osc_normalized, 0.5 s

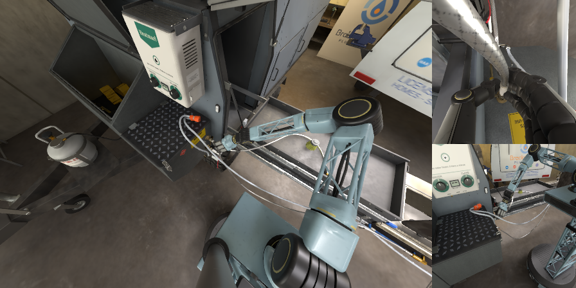R 434 556 938, -16 62 -77, -98 -2 19, 10, tips 0 -18 175, 30 -5 174, 0 15 179, -30 10 179. Base. Camera -6 245 1853, 41 31 -86, 61 -80 0

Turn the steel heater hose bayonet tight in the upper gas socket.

[0.000, 0.000, 0.000, 0.000, 0.000, 0.000, 0.71, 0.000, -0.094, 0.016, 0.000, 0.066, 0.009, 0.000, 0.083, 0.010, 0.000, 0.093, 0.014, 0.000, 0.000, 0.000]
